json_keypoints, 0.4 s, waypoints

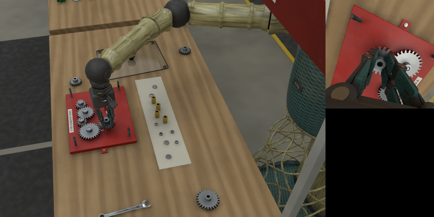R 896 -106 73, -1 1 -100, 99 14 -1, 19. Base. Camera 904 879 1090, -16 -69 -71, -98 22 0
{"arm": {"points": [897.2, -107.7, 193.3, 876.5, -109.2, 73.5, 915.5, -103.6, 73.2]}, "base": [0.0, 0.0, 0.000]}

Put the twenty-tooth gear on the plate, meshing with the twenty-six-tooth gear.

{"arm": {"points": [897.0, -107.0, 183.8, 880.6, -107.8, 64.0, 911.1, -103.3, 63.7]}, "base": [0.2, 0.0, 0.000]}
